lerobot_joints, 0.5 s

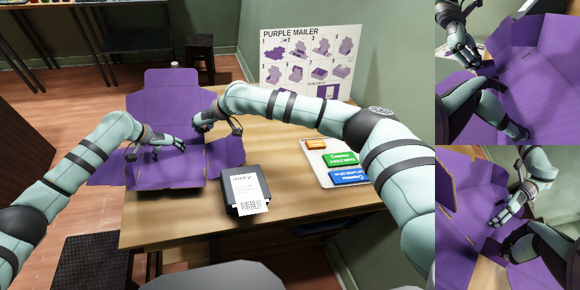R joints 70 41 -68 82 95 -48 -23, 572 -52 896, 29 -2 -96, 16 99 3, 0, tips 11 33 104, 17 45 104, 4 45 105. L joints 49 28 -37 74 94 -77 -22, 538 72 833, 1 -3 -100, -25 97 -3, 81, tips 13 8 103, 18 -89 104, 6 -90 105. Torso joints 267. Base. Head -10 46. Camera 123 -14 1387, 61 -12 -78, -17 -99 2
{"right_j1.pos": 69.5, "right_j2.pos": 41.1, "right_j3.pos": -67.8, "right_j4.pos": 81.8, "right_j5.pos": 94.7, "right_j6.pos": -48.3, "right_j7.pos": -23.4, "right_grip.pos": 0, "right_thumb_x.pos": 11.4, "right_thumb_y.pos": 33.4, "right_thumb_z.pos": 103.7, "right_index_x.pos": 17.4, "right_index_y.pos": 44.6, "right_index_z.pos": 104.2, "right_middle_x.pos": 4.1, "right_middle_y.pos": 45.4, "right_middle_z.pos": 105.2, "left_j1.pos": 48.9, "left_j2.pos": 27.7, "left_j3.pos": -37.0, "left_j4.pos": 73.7, "left_j5.pos": 93.8, "left_j6.pos": -76.8, "left_j7.pos": -22.4, "left_grip.pos": 100, "left_thumb_x.pos": 12.6, "left_thumb_y.pos": 8.4, "left_thumb_z.pos": 102.6, "left_index_x.pos": 17.5, "left_index_y.pos": -88.9, "left_index_z.pos": 103.9, "left_middle_x.pos": 6.1, "left_middle_y.pos": -89.9, "left_middle_z.pos": 105.4, "t1.pos": 266.6, "forward.pos": 0.0, "left.pos": 0.0, "turn_left.pos": 0.0, "pan.pos": -9.9, "tilt.pos": 45.9}

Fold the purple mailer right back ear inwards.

{"right_j1.pos": 65.3, "right_j2.pos": 44.5, "right_j3.pos": -69.3, "right_j4.pos": 94.9, "right_j5.pos": 74.5, "right_j6.pos": -44.3, "right_j7.pos": -9.1, "right_grip.pos": 0, "right_thumb_x.pos": 15.3, "right_thumb_y.pos": 43.4, "right_thumb_z.pos": 100.1, "right_index_x.pos": 16.9, "right_index_y.pos": 39.7, "right_index_z.pos": 102.2, "right_middle_x.pos": 4.1, "right_middle_y.pos": 40.5, "right_middle_z.pos": 102.3, "left_j1.pos": 49.1, "left_j2.pos": 27.2, "left_j3.pos": -37.4, "left_j4.pos": 72.3, "left_j5.pos": 93.2, "left_j6.pos": -76.7, "left_j7.pos": -22.5, "left_grip.pos": 87, "left_thumb_x.pos": 11.9, "left_thumb_y.pos": 5.7, "left_thumb_z.pos": 102.7, "left_index_x.pos": 17.5, "left_index_y.pos": -88.9, "left_index_z.pos": 103.9, "left_middle_x.pos": 0.8, "left_middle_y.pos": -84.0, "left_middle_z.pos": 106.6, "t1.pos": 266.1, "forward.pos": 0.1, "left.pos": -0.1, "turn_left.pos": 0.0, "pan.pos": -9.9, "tilt.pos": 45.9}
